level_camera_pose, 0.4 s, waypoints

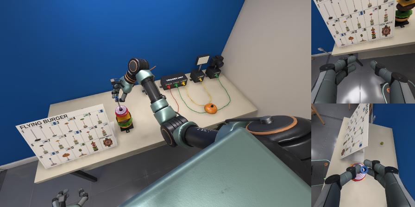R -212 536 457, -59 80 -9, -42 -22 88, 8, tips 0 -13 145, 12 9 146, -12 15 146. L -342 653 38, -36 69 63, 93 27 24, 32, tips 0 25 146, 12 -24 147, -12 -24 147. Base. Head -30 52. Camera 1700, 0 79 62, 100 0 0
R447634364441580491458478588008t500500500i500500500m500500500 L415663259464569563593527524032t500500500i500500500m500500500 B500500500 E500500

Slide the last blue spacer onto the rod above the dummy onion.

R447636364441580491458478588000t500503499m500495499 L415663260464568563593527524032
